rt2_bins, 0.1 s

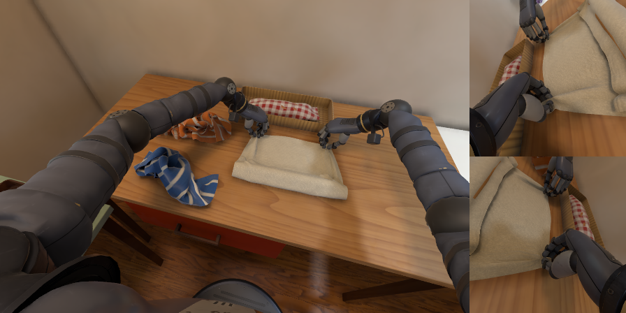R 674 -183 853, 1 1 -100, 33 94 2, 2, tips 16 42 121, 21 58 123, 4 62 123, -13 61 122, -28 63 109. L 663 83 853, 1 -2 -100, -35 94 -2, 1, tips 16 -44 120, 20 -59 123, 4 -62 124, -13 -61 122, -28 -63 110. Base. Head 15 52. Camera 121 19 1408, 60 16 -79, 26 -97 0

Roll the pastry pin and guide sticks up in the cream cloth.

0 128 128 128 128 128 128 232 128 127 128 128 128 128 128 128 128 128 128 128 128 128 128 128 127 128 128 128 128 236 128 129 129 128 127 128 128 128 128 128 129 128 128 128 128 128 128 128 128 128
